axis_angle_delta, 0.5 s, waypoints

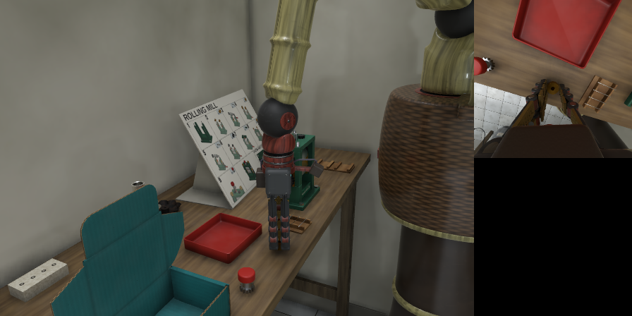R 322 443 32, 0 -1 -100, 40 -92 1, 26. Camera -4 1128 490, 50 -80 -33, -85 -52 -5

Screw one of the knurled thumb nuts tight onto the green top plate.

position: 0.3 -1.7 9.8; rotation: 0.02 0.01 1.00 31.5; gripper: 1.5
